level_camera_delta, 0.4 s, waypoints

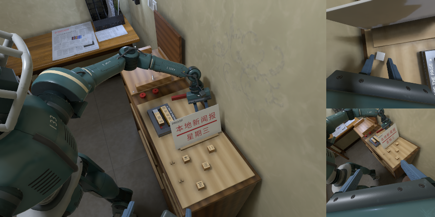R -47 467 128, 3 64 77, 99 10 -12, 110. L 132 800 675, 20 90 -40, -98 21 -4, 37. Base. Camera 1697, -6 74 67, 100 8 0

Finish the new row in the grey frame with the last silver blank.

R500500500 L504525489500501500500 B500500500
